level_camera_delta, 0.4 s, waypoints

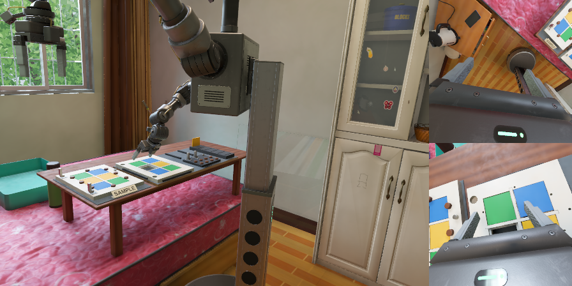R -375 476 1572, -53 75 40, 65 5 76, 97. L -451 26 809, 0 100 0, 29 0 96, 110. Base. Camera 1337, 1 24 97, 100 -5 0

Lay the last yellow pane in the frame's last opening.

R549481578469545529501 L501500501500500500500 B500500500
